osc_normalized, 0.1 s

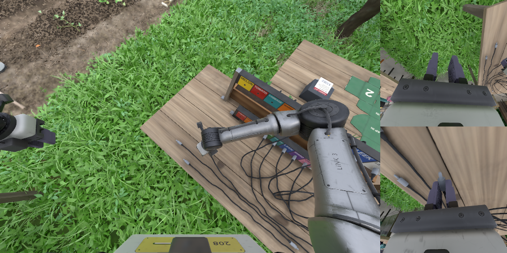R 359 -82 63, 0 0 -100, 54 -84 0, 12. L 330 450 333, 0 0 -100, 34 -94 0, 25. Base. Head 0 69. Camera 216 0 740, 36 0 -93, 0 -100 0

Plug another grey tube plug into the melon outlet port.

[0.033, -0.073, 0.024, 0.000, -0.001, -0.113, 1.00, 0.000, 0.000, 0.000, 0.000, 0.000, 0.000, 0.47, 0.000, 0.000, 0.000, 0.000, 0.000]
